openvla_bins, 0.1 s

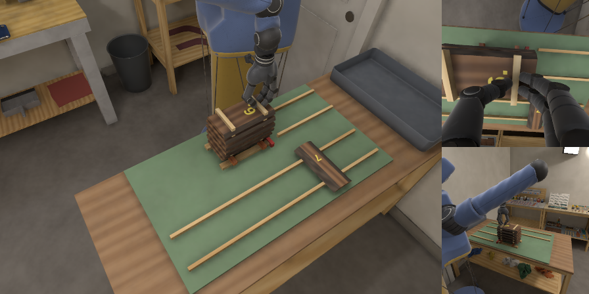R 133 -163 1131, -1 60 80, 84 -43 34, 10, tips 0 -17 176, 15 16 178, -15 16 178. Base. Camera 1032, 1 -60 -80

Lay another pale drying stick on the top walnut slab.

128 127 127 128 128 128 25 128 127 128 128 129 128 128 129 128 128 128 128
